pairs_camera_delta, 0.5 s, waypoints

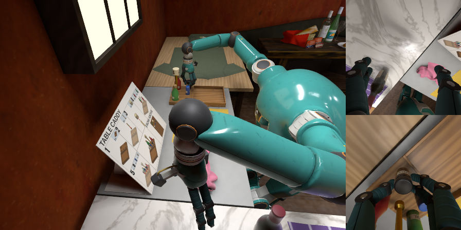R 102 -209 1326, 6 80 59, 69 39 -60, 23, tips 0 -22 145, 12 22 146, -12 13 146. L 39 192 478, 4 79 62, -44 -54 72, 126, tips 0 75 145, 12 -74 147, -12 -74 147. Base. Camera 711, -4 -79 -61

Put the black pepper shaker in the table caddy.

R: position x=-4 y=+5 z=+1 rotation rx=-1.9 ry=-1.3 rz=+1.7 grip=-15 thumb thumb_x=+0 thumb_y=+12 thumb_z=-4 index index_x=+0 index_y=-10 index_z=-3 middle middle_x=+0 middle_y=-8 middle_z=-3 | L: position x=+0 y=+0 z=+0 | base forward=+0 left=+0 turn_left=+0.0
